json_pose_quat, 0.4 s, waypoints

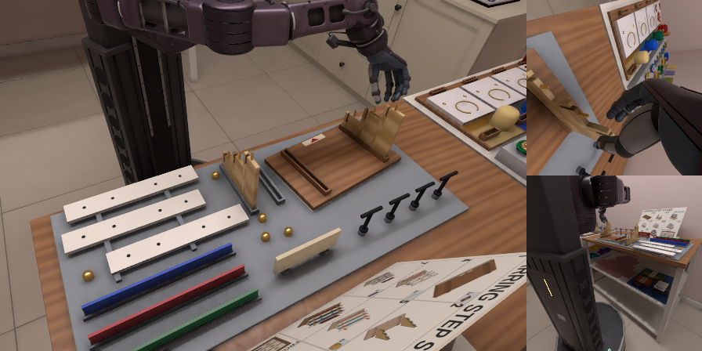R 610 131 970, 44 -33 -84, 37 91 -17, 26, tips 12 20 105, 18 55 104, 3 62 105, -10 56 102, -24 64 92. Base. Camera 779 -597 1399, -38 59 -72, 79 60 8
{"arm": {"position": [0.610, 0.131, 0.970], "rotation": [0.254, 0.158, 0.945, -0.134], "gripper": 0.026, "thumb": [0.012, 0.020, 0.105], "index": [0.018, 0.055, 0.104], "middle": [0.003, 0.062, 0.105], "ring": [-0.010, 0.056, 0.102], "little": [-0.024, 0.064, 0.092]}, "base": [0.000, 0.000, 0.000]}

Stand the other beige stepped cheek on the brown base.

{"arm": {"position": [0.596, 0.099, 1.089], "rotation": [0.251, 0.163, 0.945, -0.131], "gripper": 0.024, "thumb": [0.012, 0.021, 0.104], "index": [0.018, 0.057, 0.105], "middle": [0.003, 0.058, 0.105], "ring": [-0.010, 0.058, 0.102], "little": [-0.024, 0.060, 0.092]}}
